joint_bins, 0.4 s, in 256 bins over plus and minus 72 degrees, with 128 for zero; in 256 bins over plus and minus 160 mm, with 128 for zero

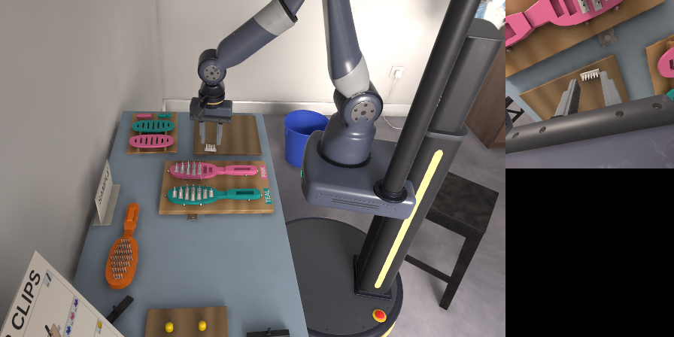R joints -12 31 100 0 49 -85, 448 85 47, 0 0 -100, 99 12 0, 34. Torso joints 432. Base. Camera 237 1003 717, 7 -77 -63, -99 -15 8

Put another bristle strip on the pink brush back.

128 131 129 128 124 128 78 128 128 128 128
